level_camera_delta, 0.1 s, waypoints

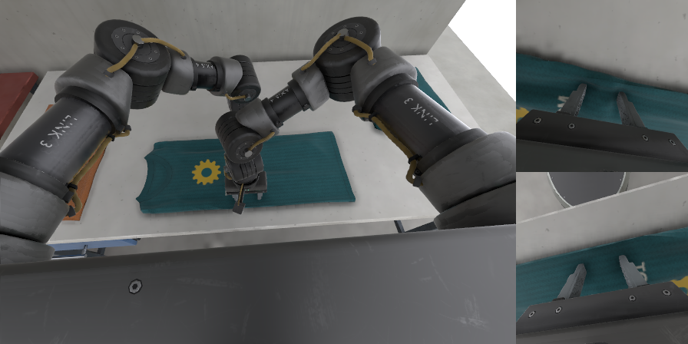R -32 626 248, 0 100 0, -100 0 -7, 61. L -45 625 446, 0 100 0, 100 0 7, 56. Base. Camera 1442, 0 88 47, 100 0 0

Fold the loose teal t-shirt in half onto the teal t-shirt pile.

R500503500500501500493 L500504500500499500498 B500500500
